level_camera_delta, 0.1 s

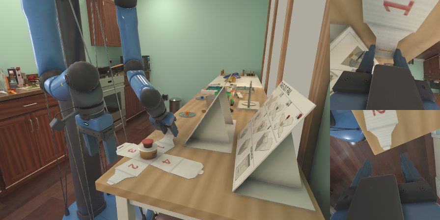R -182 273 512, 8 99 12, 83 0 -56, 69. L 18 333 819, 33 79 52, -85 0 53, 45. Base. Camera 376, 0 27 96, 100 2 0

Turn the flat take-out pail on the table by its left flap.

R500500500 L502497496507504496521 B500500500
